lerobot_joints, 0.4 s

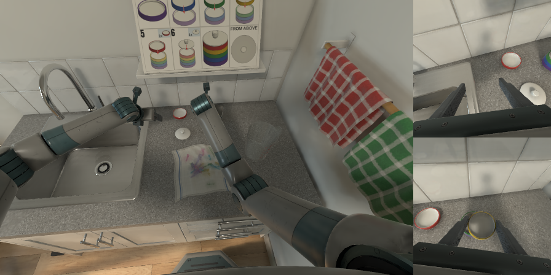R joints 32 -9 -20 79 -24 -80 40, 782 -91 986, 61 -22 -76, -34 -94 0, 75. L joints 56 37 -73 91 34 -61 52, 768 212 987, 60 -7 -80, -13 -99 -1, 94. Torso joints 916. Base. Head -5 52. Camera 132 -5 1634, 61 -6 -79, -9 -100 0
{"right_j1.pos": 31.9, "right_j2.pos": -9.4, "right_j3.pos": -19.8, "right_j4.pos": 78.9, "right_j5.pos": -23.7, "right_j6.pos": -80.5, "right_j7.pos": 39.5, "right_grip.pos": 59, "left_j1.pos": 55.8, "left_j2.pos": 36.7, "left_j3.pos": -72.8, "left_j4.pos": 90.8, "left_j5.pos": 33.9, "left_j6.pos": -60.7, "left_j7.pos": 52.4, "left_grip.pos": 73, "t1.pos": 915.8, "forward.pos": 0.0, "left.pos": 0.0, "turn_left.pos": 0.0, "pan.pos": -5.1, "tilt.pos": 52.1}

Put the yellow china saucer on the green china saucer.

{"right_j1.pos": 34.1, "right_j2.pos": -8.6, "right_j3.pos": -21.2, "right_j4.pos": 75.6, "right_j5.pos": -18.6, "right_j6.pos": -76.4, "right_j7.pos": 36.1, "right_grip.pos": 55, "left_j1.pos": 55.7, "left_j2.pos": 36.7, "left_j3.pos": -72.8, "left_j4.pos": 91.0, "left_j5.pos": 33.8, "left_j6.pos": -60.8, "left_j7.pos": 52.4, "left_grip.pos": 73, "t1.pos": 915.9, "forward.pos": 0.0, "left.pos": 0.0, "turn_left.pos": 0.0, "pan.pos": -5.1, "tilt.pos": 52.1}
